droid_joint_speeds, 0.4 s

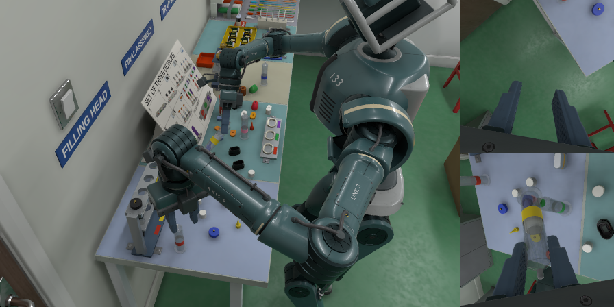R joints 63 35 -64 113 -99 78 62, 408 -25 213, 3 50 -87, 17 -86 -48, 25. L joints 99 75 -81 99 95 -107 -24, 417 418 325, 0 1 -100, -76 -65 -1, 36. Torso joints 451. Base. Camera 243 897 991, 11 -72 -69, -99 -16 0

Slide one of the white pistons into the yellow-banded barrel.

[0.11, -0.18, -0.12, -0.08, -0.09, 0.17, 0.14, 0.85, 0.00, 0.00, 0.00, 0.00, 0.00, 0.00, 0.00, 0.67, 0.000, 0.000, 0.000, 0.000]
